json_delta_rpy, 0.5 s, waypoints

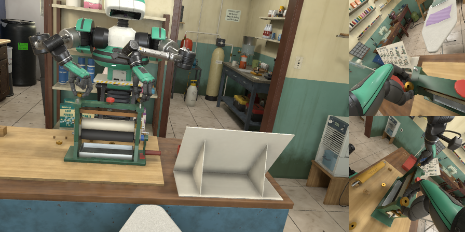R 548 -130 285, 1 -1 -100, -4 100 -1, 19, tips 15 30 124, 23 65 125, 6 63 125, -10 43 56, -22 41 51. L 545 122 286, 0 0 -100, -72 -69 0, 20, tips 16 -28 124, 24 -63 125, 6 -62 125, -10 -43 56, -22 -41 51. Base. Camera 1789 89 630, -94 14 -31, 11 99 12

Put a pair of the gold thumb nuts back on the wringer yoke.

{"right": {"position": {"x": 0.0, "y": 0.1, "z": -6.0}, "grip": 0.04, "thumb": {"thumb_x": 0.5, "thumb_y": 11.0, "thumb_z": -3.0}, "index": {"index_x": -0.9, "index_y": -7.0, "index_z": -2.0}, "middle": {"middle_x": -0.3, "middle_y": -4.2, "middle_z": -1.3}, "ring": {"ring_x": -0.2, "ring_y": 0.3, "ring_z": -0.1}, "little": {"little_x": 0.6, "little_y": -0.4, "little_z": 0.6}}, "left": {"position": {"x": 0.2, "y": -0.1, "z": -6.4}, "grip": 0.05, "thumb": {"thumb_x": 1.1, "thumb_y": -16.1, "thumb_z": -4.8}, "index": {"index_x": -1.3, "index_y": 8.0, "index_z": -2.4}, "middle": {"middle_x": -0.6, "middle_y": 7.0, "middle_z": -2.6}, "ring": {"ring_x": -0.1, "ring_y": -0.3, "ring_z": -0.2}, "little": {"little_x": 0.7, "little_y": 0.9, "little_z": 0.7}}, "base": {"forward": 0.0, "left": 0.1, "turn_left": 0.0}}
